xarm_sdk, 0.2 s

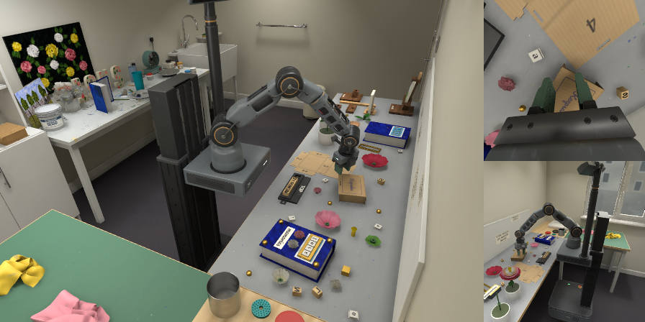R 506 226 883, -11 21 -97, 60 79 10, 36. Base. Camera 653 -1017 1677, -39 76 -53, 90 43 -5
arm.set_servo_cartesian([505.6, 225.7, 882.8, 173.9, -12.1, 143.9])
arm.set_gripper_position(325)
base.move(0.0, 0.0, 0.0)

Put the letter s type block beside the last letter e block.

arm.set_servo_cartesian([530.3, 236.7, 883.3, 170.9, -17.0, 125.8])
